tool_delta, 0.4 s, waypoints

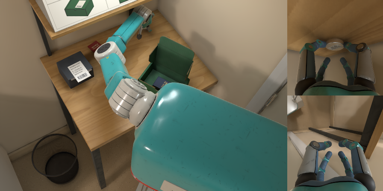R 426 1249 543, -45 67 59, 28 -52 81, 28, tips 0 -21 123, 21 0 123, 0 21 123, -21 0 123. L 73 1144 1084, 11 82 56, -81 40 -43, 50, tips 0 35 123, 37 0 123, 0 -28 122, -28 0 122. Base. Camera 2031, 5 87 50, 100 -6 0

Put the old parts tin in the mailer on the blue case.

R500500500t500500500i500500500m500500500r500500500 L509509473500500500498t500497499i494500499m500498500r497500500 B500500500
